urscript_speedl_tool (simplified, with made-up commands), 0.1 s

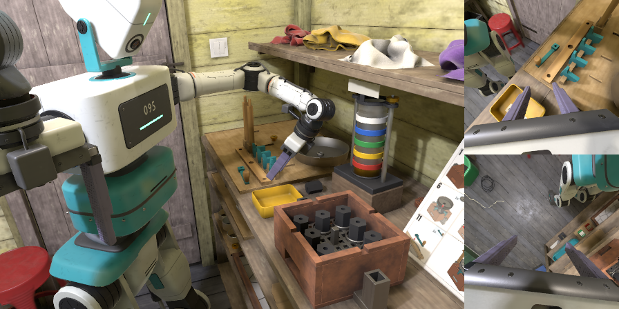R -232 266 317, 0 100 0, 61 0 79, 128. L 105 486 967, -46 84 29, 52 -1 86, 58. Base. Camera 1403, -3 40 92, 100 7 0

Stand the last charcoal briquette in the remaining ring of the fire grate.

right: speedl(in_tool([0.000, 0.000, 0.000, 0.00, 0.00, 0.00]), a=5)
right: rq_move(0)
left: speedl(in_tool([-0.026, 0.036, -0.014, -0.44, 0.01, 0.58]), a=5)
left: rq_move(139)
set_base([0.000, 0.000, 0.00])
